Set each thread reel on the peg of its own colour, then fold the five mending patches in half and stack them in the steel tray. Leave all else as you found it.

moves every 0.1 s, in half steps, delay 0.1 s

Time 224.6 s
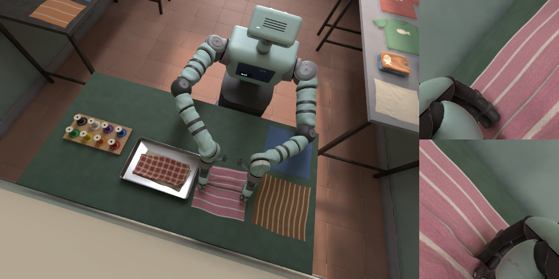C565 R512739305499600496474496403009t514531602i518551604m503554604e484676393 L559739293499600497526504596023t512481604i518447604m504444605e629702357

R500510502t499482503i500508502m500505502 Lt501487497i499506498m500503499
Rt499493502i500503501m500501501 L502504500t500502501i500497501m500500501
R498510502t500503500i500496499m500497499 L502506500t501493499i500503499m500502499
R499508504t501509498i500492498m500495499 Lt502485496i500508498m500505499
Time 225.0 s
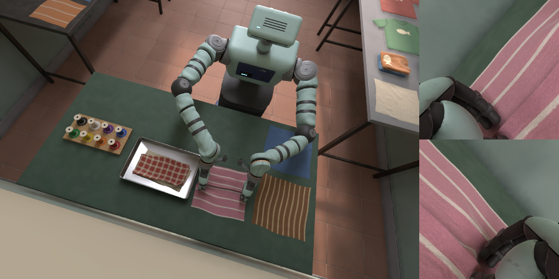C565 R512739305499600496474496403017t513528603i518557606m503556605e484676393 L559739293499600496526504596016t513476603i517449604m504446605e629702357

Rt501511496i500490497m500494498 Lt500500501i500499500m500501500
Rt502519492i499487495m500492497 Lt501492498i500502499m500502499
Rt502519491i499488495m500492497 Lt500504501i500495502m500498501
R500504502t503522487i499485493m500490496 Lt501493499i500503500m500502500
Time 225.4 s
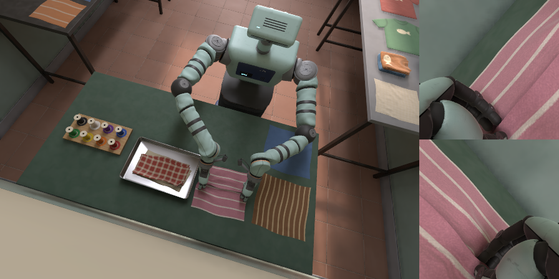C565 R512740305499600496475496403001t514537600i517548603m503552603e484676393 L559739293498600496526504596010t513472603i518451604m504448604e629702357

Rt504524486i500483492m501491497 Lt500504501i500497501m500500501
Rt504523487 Lt500493499i500504499m500502500
R496504503t505520489i503484494m501495499 Lt502480492i499512495m500507497
R498506502t503516492i502487495m500496499 Lt500499500i500499500m500501500
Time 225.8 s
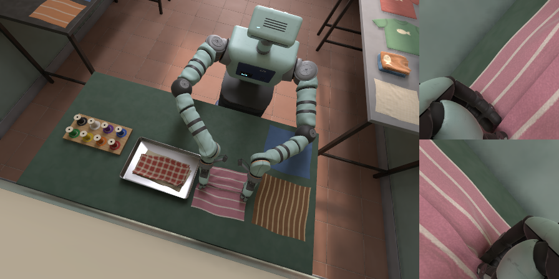C565 R513740305499600496475496403000t512539600i515548603m504547602e484676393 L559739293498600496526504596010t513472603i518451604m504449605e629702357

Rt502512495i500489497 Lt501491497i500504499m500503499
Rt501513494i498489496 Lt503479490i500513495m500506498
Rm500497499 L502504500t504472484i499518491m500510496
Rt502512495i500490496 Lt504474485
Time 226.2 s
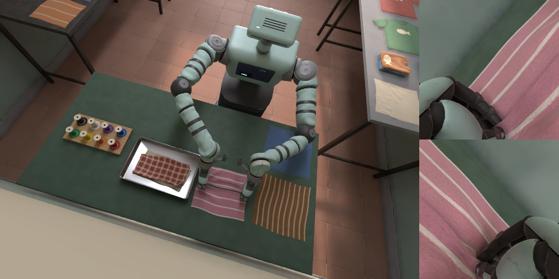C565 R512739305499600496474495403000t513538601i517548604m504546603e484676393 L559739293499600496526504596000t513466602i518454604m504454603e629702357

Rt502510496i501491497m500498500 L500506500t503477488i498515493m500504498
Rt503520490i500485494m500495498 Lt504471483i498520490m501506497
R500506500t504527482i499479489m501491495 Lt505469481i499522488m501507496
Rt504528481i499478488 Lm501508496
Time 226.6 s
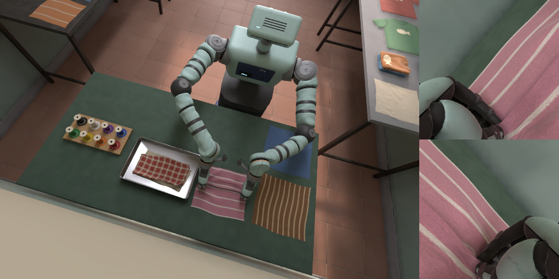C565 R512739305499600496474495403000t514538602i517548604m503545603e484676393 L559739293498600496526505596000t512465602i516454604m504458602e629702357

Rt505528481m501491495 Lt505469480i499523487
hold
Rm499490495
Rt504528481
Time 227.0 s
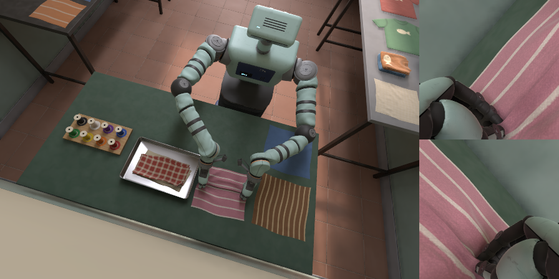C565 R512739305499600496474496403000t514539601i518547604m505546603e484676393 L559739293498600496526505596000t514465602i518455604m507457603e629702357

Ri498478488 L502506500
hold
Rt504529481i498477488
hold
R502502502 L502502500
R504494501m502492496 L500494500502498500500
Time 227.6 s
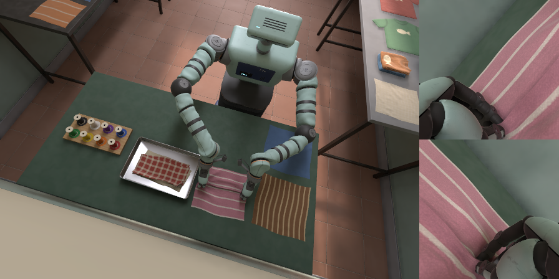C565 R512739305499600496474496403000t514539601i518547604m502542602e484676393 L559739293498600496526505596000t514465602i518455604m507457603e629702357

R504488501t504529480 L498488500
R504480501i498476487 L498480500
R503474504t504529480 L499472504t505468479
R503470506 L499470506500500498500
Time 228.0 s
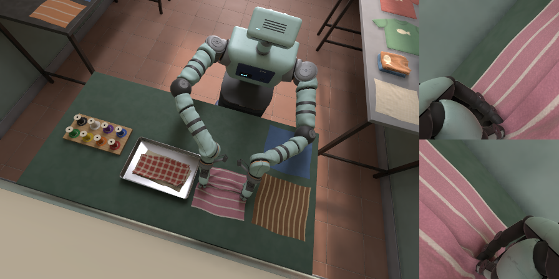C565 R513738305499600496474496403000t514540601i518547604m502542602e484674393 L558738292499600497525503597000t514465602i518455604m507457603e629701356

R503470506502500500500 L499470504502500498500
R503468504 L500468502
R502464502 L500464502
R503460504 L501460504
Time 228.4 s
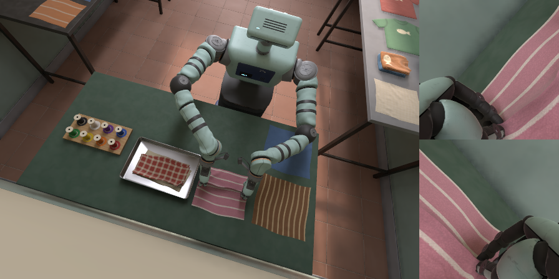C565 R513731305499600497474497403000t514540601i518547604m502541602e484670393 L558731293500600497525503597000t514465602i518455604m507457603e628698356

R503454506 L501456506502500500500
R501450506502500500500 L499452506
R501450506 L499450506
R503448508502502500500 L501448506502502500500
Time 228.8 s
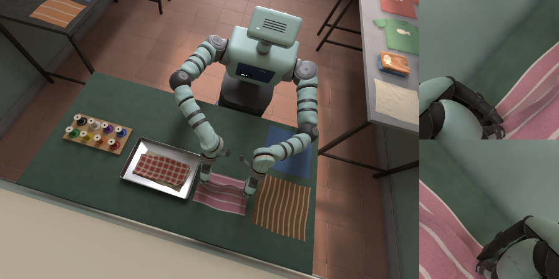C565 R513722306499600498474498403000t514540601i518547604m502541602e483665394 L558722293500600498525502597000t514465602i518455604m507457603e627694355

R504446512 L503446510
R505444517 L504442516
R505442521502500500500 L505442519
R506446525 L506446523502502500500
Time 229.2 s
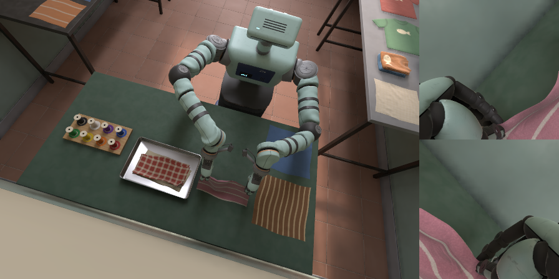C565 R514710308499600498473498404000t514540601i518547604m502542602e483658396 L558710295500600499526501597000t514465602i518455604m507457603e627688354

R507456529502502500500 L506454527
R507464529 L506462527
R507468529 L507470529
R507474531 L507474531
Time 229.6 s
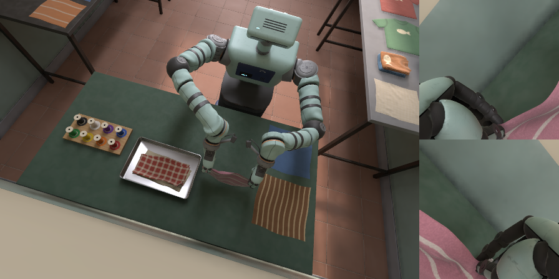C565 R515700313500600499473499404000t514540601i518547604m502542602e481652400 L560700300500600500527501596000t514465602i518455604m507457603e629684354

R507476533502502500500 L509476531502502498500
R509480533 L509480533
R509484531 L507484533
R508488529 L508486529
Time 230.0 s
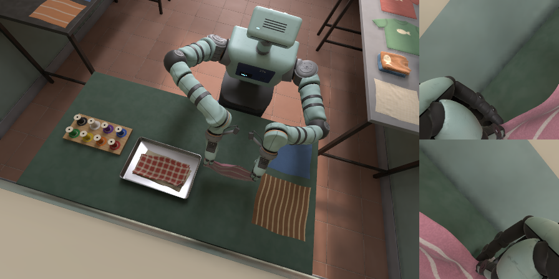C565 R517695320500600500472500404000t514540601i518547604m502542602e479647404 L561696307500600500528500596000t514465602i518455604m507457603e632681353

R506490527 L506488525
R506492525 L506490525
R506492523 L506492523
R505492521 L505494521
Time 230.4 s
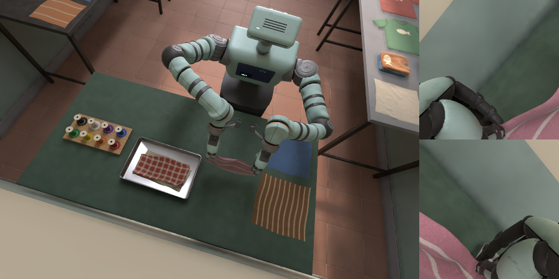C565 R519694326500600500472500404000t514540601i518547604m502542602e477645406 L563694312500600500528500596000t514465602i518455604m507457603e635680354

R504494516 L504494516
hold
R501498504
hold
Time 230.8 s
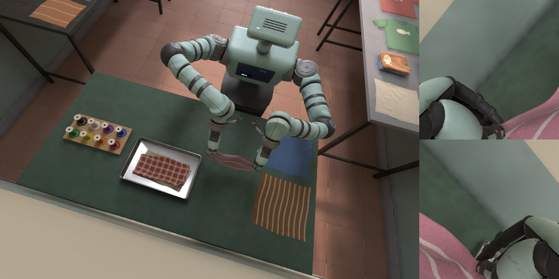C565 R519693329500600500472500404000t514540601i518547604m502542602e476644408 L563693315501600500528500596000t514465602i518455604m507457603e636679354

hold
L501496504
hold
hold
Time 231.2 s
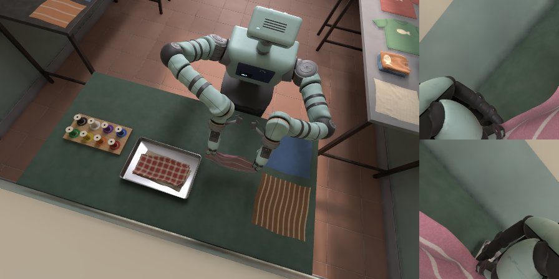C565 R519693329500600500472500404000t514540601i518547604m502542602e476644408 L563693315501600500528499596000t514465602i518455604m507457603e636679354

hold
hold
hold
hold
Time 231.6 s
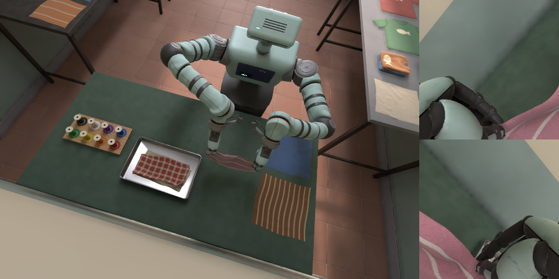C565 R519693329500600500472500404000t514540601i518547604m502542602e476644408 L563693315501600500528499596000t514465602i518455604m507457603e636679354

hold
B500494500
B501484500
B502473501
B503463500
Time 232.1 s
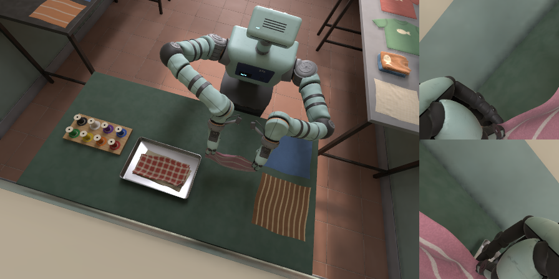C565 R518693329499600501472500404000t514540601i518547604m502542602e473644408 L562693316500600501528500596000t514465602i518455604m507457603e633679354

B504453500
B505446501
B505441501
B505437500
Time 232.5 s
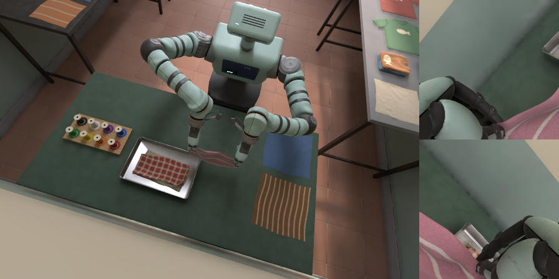C565 R497693333500600500472500404000t514540601i518547604m502542602e453644412 L541693320501600500528499596000t514465602i518455604m507457603e613679358

L501496504 B505436500
B505437500
B504440500
B504445501
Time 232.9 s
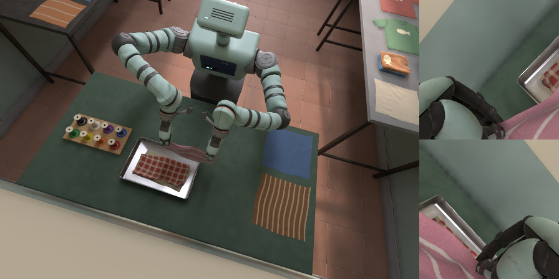C565 R469693338500600500472500404000t514540601i518547604m502542602e426644417 L513693325501600500528499596000t514465602i518455604m507457603e586679363

B504452501
B503461500
B502471500
B502481500
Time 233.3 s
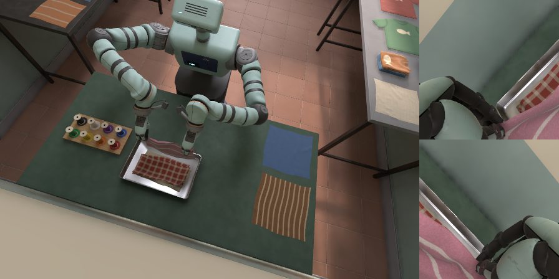C565 R447693342500600500472500404000t514540601i518547604m502542602e405644421 L492693329501600500527499596000t514465602i518455604m507457603e565679367

hold
hold
hold
hold
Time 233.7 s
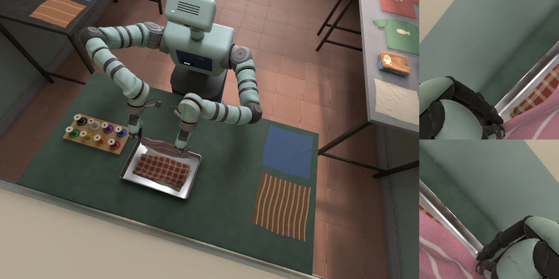C565 R443693343500600500472500404000t514540601i518547604m502542602e400644421 L487693330501600500527499596000t514465602i518455604m507457603e561679368

hold
hold
hold
hold
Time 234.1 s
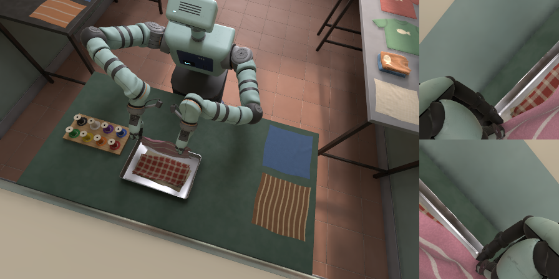C565 R443693343500600500472500404000t514540601i518547604m502542602e400644422 L487693330501600500527499596000t514465602i518455604m507457603e560679368

hold
hold
hold
hold
R499498492 L499498494
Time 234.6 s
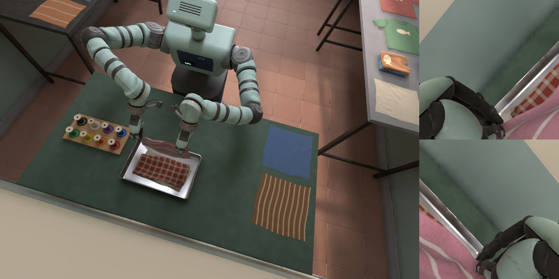C565 R444693343500600500472500404000t514540601i518547604m502542602e400644422 L488693330501600500527499596000t514465602i518455604m507457603e561679368

R495498483 L497498482
R494500475 L494500473
R491500467 L491500467
R487500457 L490500459
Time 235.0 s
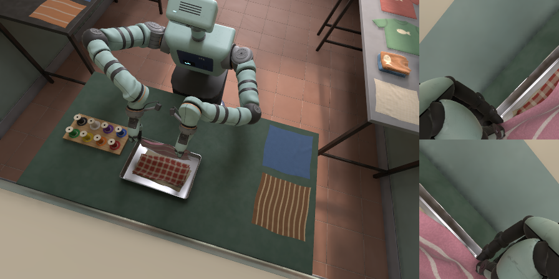C565 R443694339500600501472501404000t514540601i518547604m502542602e401645420 L487694325501600501527499596000t514465602i518455604m507457603e558680368

R488500449 L489500451498502500500
R487500443498502500500 L487500443
R485500440 L487500439
R485500442 L487500441
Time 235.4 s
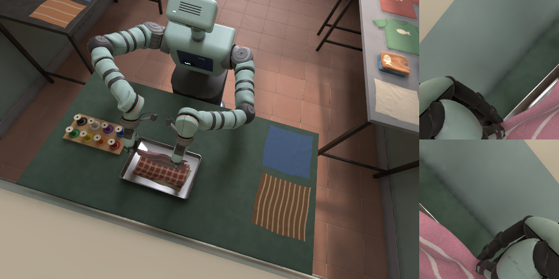C565 R440694327500600501472501404000t514540601i518547604m502542602e407649414 L484694314501600501528499596000t514465602i518455604m507457603e551680368

R488500445 L486500448
R489500455 L489500457496500503500
R491498465 L491498465
R494498473 L494498473
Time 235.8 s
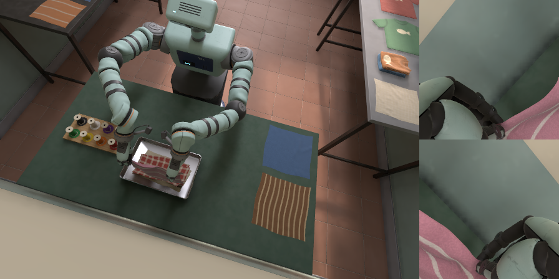C565 R436695315500600501472501404000t514540601i518547604m502542603e416654407 L481695302500600501528499596000t514465602i518455604m507457603e541676369

R495498481 L497498480
R498498490 L499498492
hold
hold
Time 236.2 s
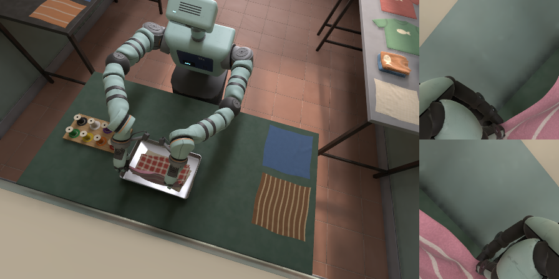C565 R435695309500600501472501404000t514540601i518547604m502542603e422657404 L480695296500600500528500596000t514465602i518455604m507457603e536673371

hold
hold
hold
R501498506
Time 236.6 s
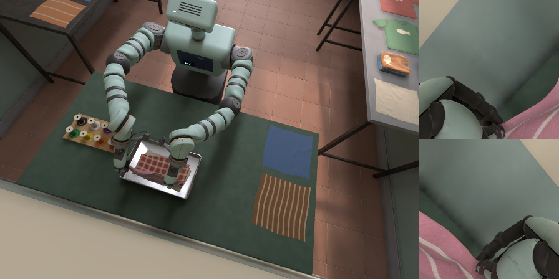C565 R435695309500600500472500404000t514540601i518547604m502542603e422657404 L480695296500600500528500596000t514465602i518455604m507457603e536673371

R501498508 L501498508
hold
L503496506
hold
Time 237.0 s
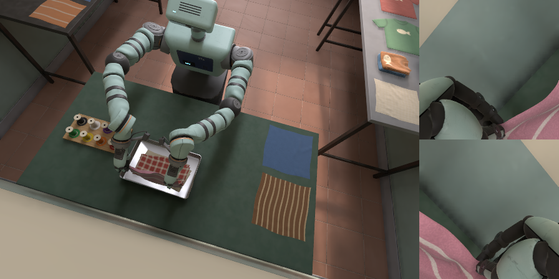C565 R435695310500600500472500404000t514540601i518547604m502542603e421656405 L480696297500600500528500596000t514465602i518455604m507457603e536674371

hold
hold
hold
R499502506 L501504506500502500500
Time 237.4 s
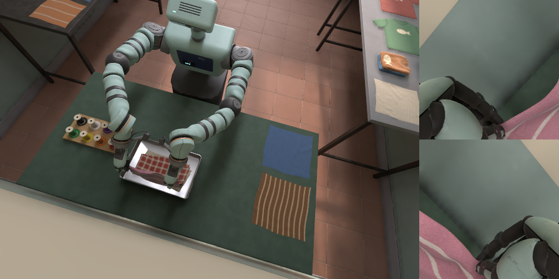C565 R435695310500600500472500404000t514540601i518547604m502542603e421656405 L480696296500600500528500596000t514465602i518455604m507457603e536674371

R499510508 L503510508
R499512508 L503512508
R499512508 L503512510
R502514510500502498500 L504514512
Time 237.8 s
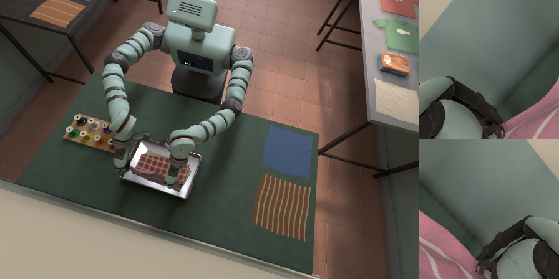C565 R435698310500600500472500404000t514540601i518547604m502542603e420657405 L480698297500600500529500596000t514465602i518455604m507457603e537676370

R502516512 L504514512
R500516514 L504516514
R503518518 L505518517
R506518523 L508518523
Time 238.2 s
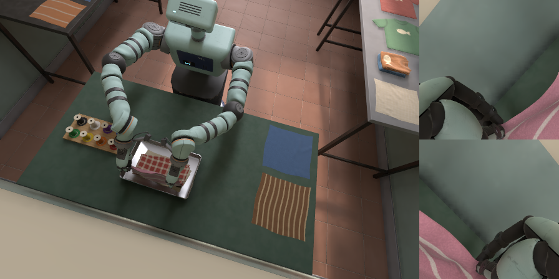C565 R435702312500600500471500404000t514540601i518547604m502542603e416658406 L480702299500600500529500596000t514465602i518455604m507457603e541679369

R506516527 L508516527
R509518533 L509518533502500500500
R509520535500500500500 L509522535
R509524535 L509524535
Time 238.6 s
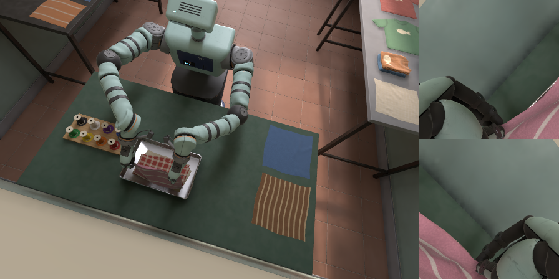C565 R437707317500600500471500404000t514540601i518547604m502542603e411658408 L482707304500600500529500596000t514465602i518455604m507457603e547685369

R509526535 L511524533
R507526533 L509526533
R507526533 L509528533
R507528533 L509528533
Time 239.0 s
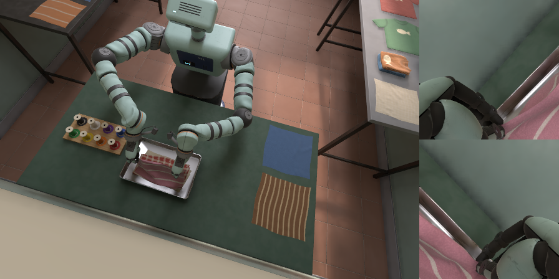C565 R438713324500600500471500404000t514540601i518547604m502542603e406658411 L484713311500600500529500596000t514465602i518455604m507457603e553691369

R507528533 L511526533
R509526531 L509526531
R508526527 L506526527
R506526525 L508524525
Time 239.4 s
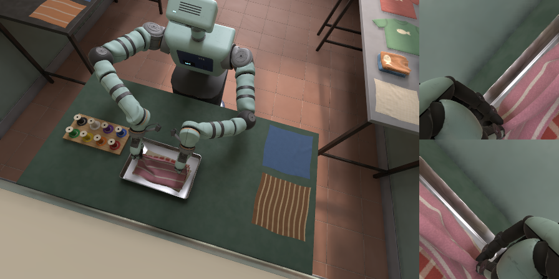C565 R440720331500600500471500404000t514540601i518547604m502542603e402659413 L486720318500600500529500596000t514465602i518455604m507457603e559696370

R506524523 L508524523
R505520521 L505522519
R505518519 L505518519
R504516516 L505516517
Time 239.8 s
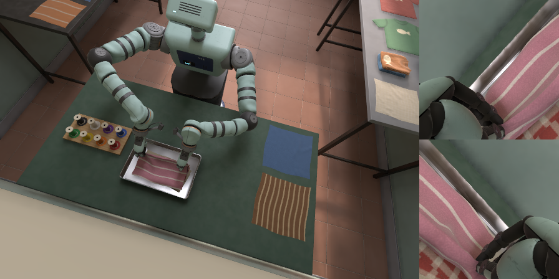C565 R441726336500600500471500404000t514540601i518547604m502542603e400661414 L487726322500600500529500596000t514465602i518455604m507457603e562700371

R502514514 L504514514
R502512514 L504512512
R502510512 L504510512
R502510510 L503510510
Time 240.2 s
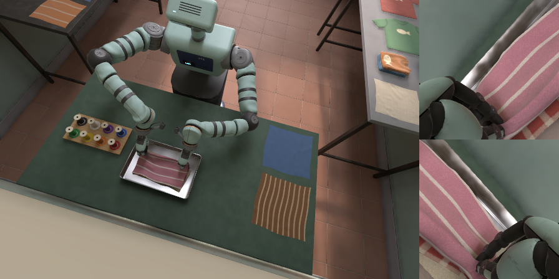C565 R442730339500600500471500404000t514540601i518547604m502542603e399662414 L488730325500600500529500596000t514465602i518455604m507457603e564703372

R501508508 L503508508
R501504506 L503502506
hold
hold
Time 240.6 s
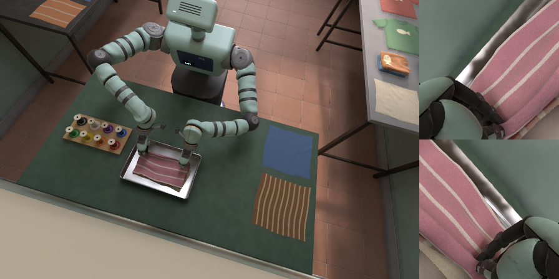C565 R442732340500600500471500404000t514540601i518547604m502542603e399663414 L489732326500600500529500596000t514465602i518455604m507457603e565704373

hold
hold
hold
R500496500 L500496500
hold
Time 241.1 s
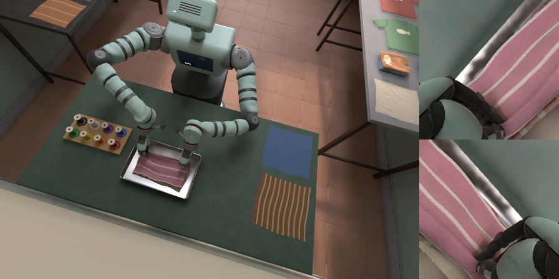C565 R442732340500600500471500404000t514540601i518547604m502542603e399663414 L489732326500600500529500596000t514465602i518455604m507457603e565704373

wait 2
Rt504525484i498479489m502495497 Lt504471483i498520489m498507496
Rt501508495i499492496m502504500 Lt501488494i499507496m498499499
Rt499486502i500508500m501514502 Lt499509501i500491501m498488502
Rt499478503i499513501m500516502 Lt499517502i500485501m499484502
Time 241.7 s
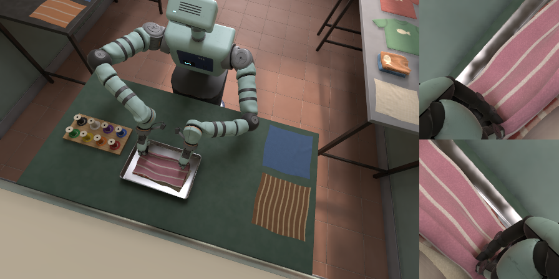C565 R442732340500600500471500404000t514539601i518548604m503544603e399663414 L489732326500600500529500596000t514465602i518454604m505456603e565704372

Rt499476503i500514501m501517502 Lt499520502i500484501m498484502
Rt500486502i500508501m501508501 Lt499512502i500492501m499492501
Rt500496500i500502500 Li500498500
hold
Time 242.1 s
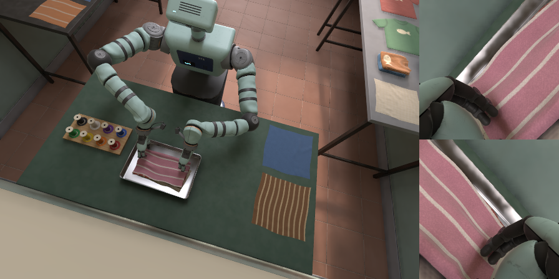C565 R442732340500600500471500404032t513517605i518561605m504561605e399663414 L489732326500600500529500596031t512482605i518439606m504439605e565704372

Rt500501500 Lt500499500
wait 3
R500484502t500499500i500501500m500501500 L500484502498500500500t500502500i500498500m500499500
R500470500498500500500t500497500i500503500m500503500 L500470500m500498500
R500462502 L500462502t500504500i500497500m500497500
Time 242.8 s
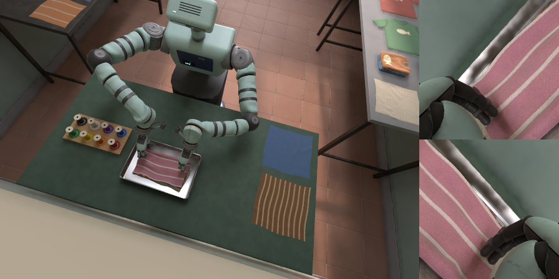C565 R442730340500600500471500404032t513517605i518561605m504562605e399662414 L488730326500600500529500596032t512483605i518438605m504439605e565704372

R501460504498498502500 L501458504498498500500t500502500m500498500
R502460510t500496500i500503500m500503500 L504460512t500504500i500496500m500496500e501476494
R505462521t500497500m500502500 L506462523498500500500t500502500i500498500m500498500
R511462547t500495500i500504500m500504500 L511462547t501505500i500496500m500496500
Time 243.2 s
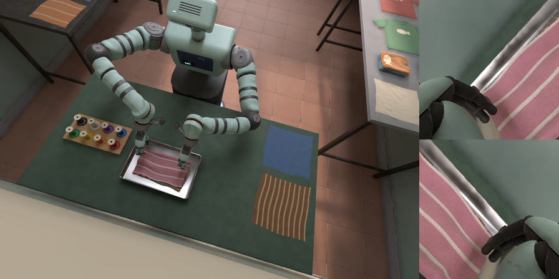C565 R442722341499600499472498404039t513514605i518565605m504565605e399658416 L489722327500600499528501596039t512486605i518435605m504435605e565699371

R519462570498500500500t500498500i500502500m500502500 L517462570t501502500i500499500m500499500
R521468586t500496500i500504500m500504500 L521468586498500500500t500505500i500496500m500496500
R522478592t500498500i500502500m500502500 L522478592t500502500i500498500m500498500
R521490584500498500500t500496500i500504500m500504500 L521490586t500504500i500495500m500495500
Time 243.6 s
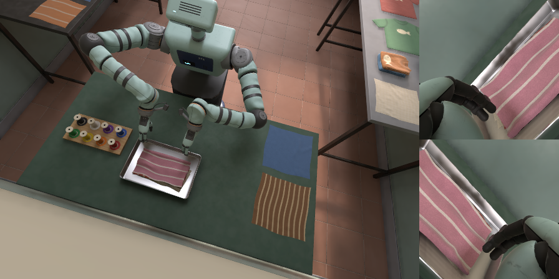C565 R446715357499600497472497404046t512510605i518569605m504569605e395651422 L493715343499600496528504596046t513490605i518432605m504432605e571695371

R519500574t500498500i500502500m500502500 L520500576502498498500t500502500i500498500m500498500
R516508566t500496500i500504500m500503500 L516506568t500504500i500496500m500496500
R515510558 L513508561
R512512551500500500500m500503500 L512510551500500500500
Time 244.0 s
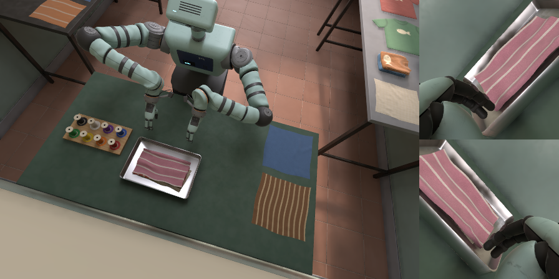C565 R450716372499600496473496404053t512507605i518572605m504572605e393648426 L497716359499600496528504596053t513494605i518428605m504428605e576690371

R511512543t500498500i500502500 L511512543t500502500i500498500m500498500
R509512535i500501500 L507512535e500508500
R508510527 L507510529e498508500
R504504516 Le498506500
